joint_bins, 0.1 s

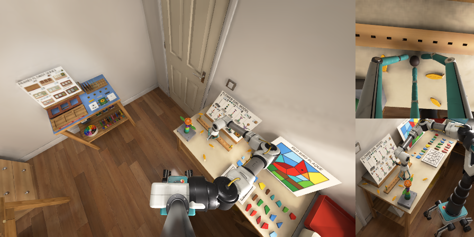R joints 69 60 -95 90 -102 66 18, 484 -322 15, 1 0 -100, -97 -25 -1, 42, tips 0 -27 200, 24 14 200, -24 14 200. Torso joints 417. Base. Camera 51 -9 1155, 49 1 -87, 2 -100 -1

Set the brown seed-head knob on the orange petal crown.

128 128 128 128 128 128 128 36 128 132 128 125 126 128 131 126 128 128 128 128 128
